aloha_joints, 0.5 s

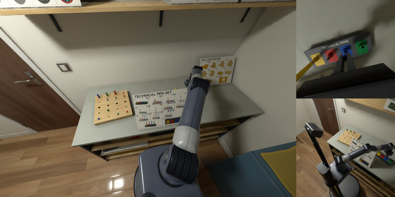R joints 32 78 23 -1 79 -26, 631 -361 919, 0 -1 -100, -11 -99 1, 12. Torso joints 576. Base. Head -9 49. Camera 18 139 1598, 64 -11 -76, -16 -99 0
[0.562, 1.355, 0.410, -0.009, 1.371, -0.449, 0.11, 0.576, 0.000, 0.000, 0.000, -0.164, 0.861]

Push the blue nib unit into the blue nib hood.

[0.562, 1.377, 0.409, -0.009, 1.351, -0.449, 0.00, 0.576, 0.000, 0.000, 0.000, -0.163, 0.861]
